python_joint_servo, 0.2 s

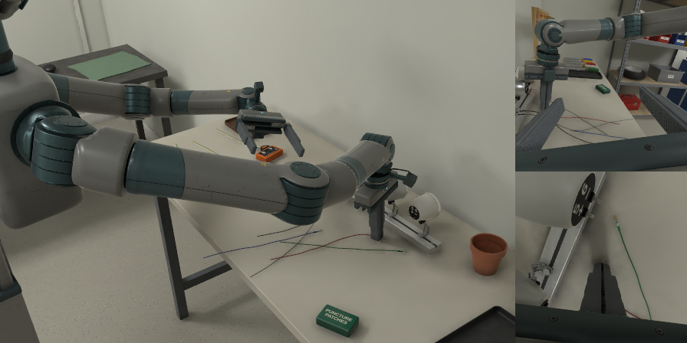R joints 70 40 -80 63 77 -75 101, 742 -390 13, 8 2 -100, -98 -20 -8, 2. L joints 62 14 -67 60 -40 69 -71, 639 -127 200, -34 -93 -14, -91 29 30, 128. Torso joints 741. Camera -169 -1181 912, 50 71 -50, 79 -61 -7
right.servo_j([1.214, 0.697, -1.392, 1.091, 1.336, -1.315, 1.761])
right.gripper.move(0.002)
left.servo_j([1.075, 0.239, -1.167, 1.041, -0.695, 1.212, -1.236])
left.gripper.move(0.128)
torso.move(0.741)

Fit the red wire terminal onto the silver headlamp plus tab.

right.servo_j([1.221, 0.700, -1.390, 1.098, 1.341, -1.325, 1.745])
right.gripper.move(0.000)
left.servo_j([1.076, 0.239, -1.167, 1.042, -0.695, 1.212, -1.236])
